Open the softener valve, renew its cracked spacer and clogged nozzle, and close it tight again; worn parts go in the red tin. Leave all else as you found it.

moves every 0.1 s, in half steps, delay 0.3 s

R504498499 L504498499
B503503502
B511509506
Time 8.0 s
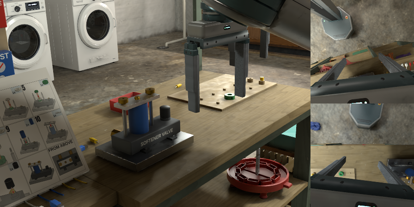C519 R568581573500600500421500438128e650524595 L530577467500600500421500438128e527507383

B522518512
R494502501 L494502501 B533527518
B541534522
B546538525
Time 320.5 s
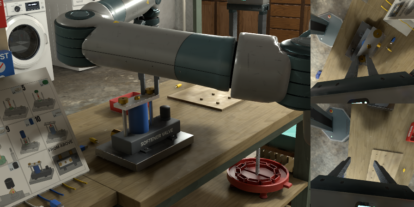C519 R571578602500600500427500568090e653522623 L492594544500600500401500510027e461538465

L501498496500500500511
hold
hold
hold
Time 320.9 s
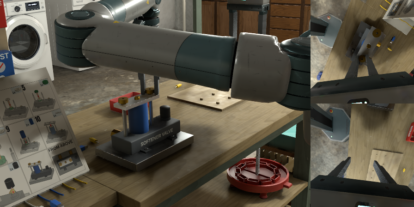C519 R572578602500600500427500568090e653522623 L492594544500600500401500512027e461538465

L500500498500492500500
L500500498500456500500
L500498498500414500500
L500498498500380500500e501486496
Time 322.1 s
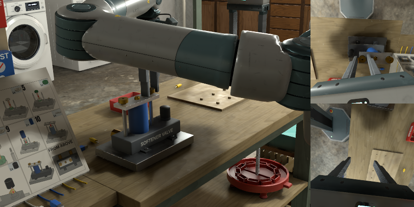C519 R572578602500600500427500568090e653523623 L492594544499600500454500411038e462535464

L500498498500354500500
L500498498500352500500
L500498498500352500500
L501498496500354500500
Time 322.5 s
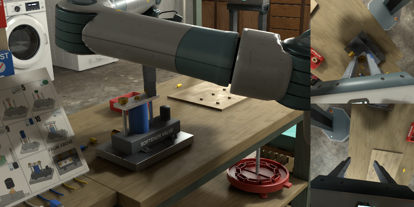C519 R572578602500600500427500568090e653522623 L492594544500600500531500405038e462532464

L501498496500354500500e506476501
L501498496500354500500
L500498498500354500500
L500498498502354500500
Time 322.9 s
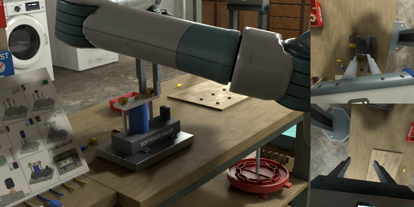C519 R572578602500600500427500568090e653523623 L492593544500600499589500455038e463528464

L500498498500354500500e506478499
L501498496500354500500
L500498498500354500500
L500498498500354500500e510470502
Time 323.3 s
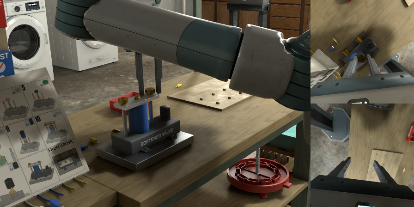C519 R572578602500600500427500568090e653522623 L492594544500600500595500531038e464525463

L502498498500352500500
L500498498500352500500
L501498496500354500500
L501498496500354500500
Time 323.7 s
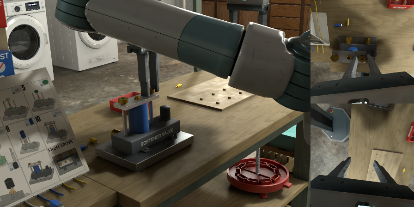C519 R571578602500600500427500568090e653523623 L492594544500600500546500589038e465520463

L501498496500362500500
L500498498500398500500e511476504
L500498498500440500500
hold
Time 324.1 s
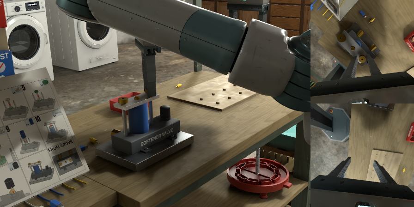C519 R571578602500600500427500568090e653522623 L492594544500600500469500595038e466516463

L500498498500490500462
hold
hold
hold
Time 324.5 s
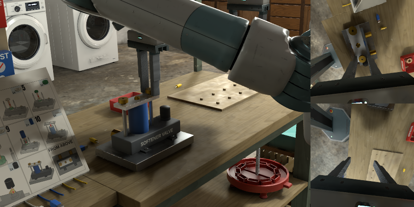C519 R572578602500600500427500568090e653523623 L492594544500600500438500579037e468512463

L500498498500504500500
L500500498500518500500
L500500498500538500500
L500500498500574500500
L500500498500608500500
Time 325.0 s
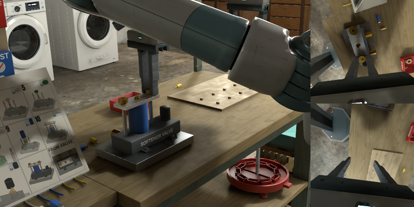C519 R572578602500600500427500568090e653523623 L492594544500600500438500578027e468512463

L500500498500634500500
L500500498500646500500
L500500498500652500500e489534504
L500500498500652500500
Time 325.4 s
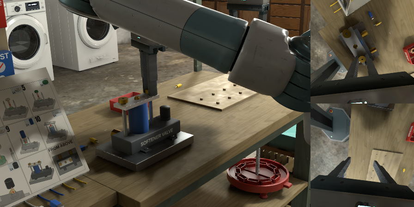C519 R572578602500600500427500568090e653523623 L492594544500600500465500594027e467514463

L500500498500654500500
L500500498500652500500
L500500498500652500500e493528505
L500500498500652500500
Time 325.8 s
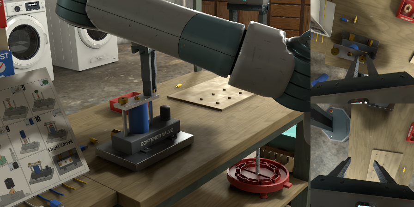C519 R571578602500600500427500568090e653523623 L492594544500600499542500591027e465519463

L500500498500654500500
L500500498500654500500
L500500498500654500500
L500500498500652500500e495526505
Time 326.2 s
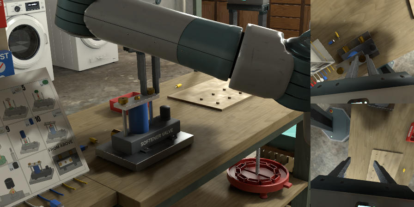C519 R571578602500600500427500568090e653523623 L492594544500600499595500532027e464524463

L500500498500652500500
L500500498500652500500
L500500498500652500500
L502500498500650500500
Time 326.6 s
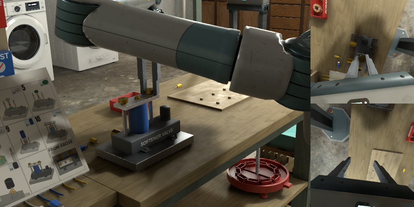C519 R571578602500600500427500568090e653523623 L492594544500600499588500452027e463528464

L502500498500630500500e497518504
L502500498500610500500
L502498498500592500500
L502498498500582500500
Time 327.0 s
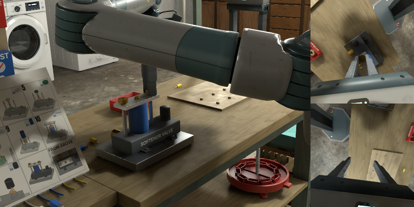C519 R572578602500600500427500568090e653522623 L492594544499600500526500403027e462532464

L502498498500580500500
L502498498500574500500
L502498498500556500500
L500498498
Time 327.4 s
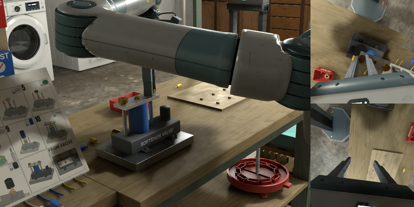C519 R571578602500600500427500568090e653522623 L492594544500600500472500404027e462534464

hold
hold
hold
hold
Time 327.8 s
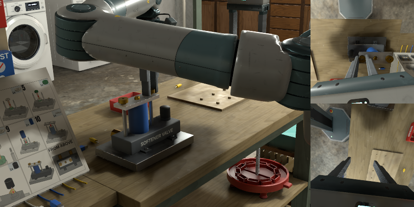C519 R571578602500600500427500568090e653522623 L492594544500600500442500419026e462535464

L500500498500516500500
L500500498500532500500
L500500498500548500500
L502500498500554500500
L503500496500560500500
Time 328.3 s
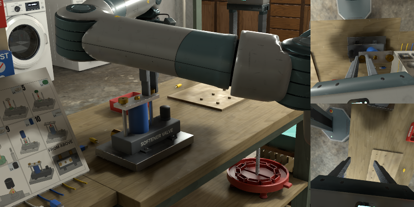C519 R572578602500600500427500568090e653522623 L492594544500600500439500421026e462535464

L503500496500560500500e500502500
L503500496500562498500
L500500498500562498500
L500500498500562500500
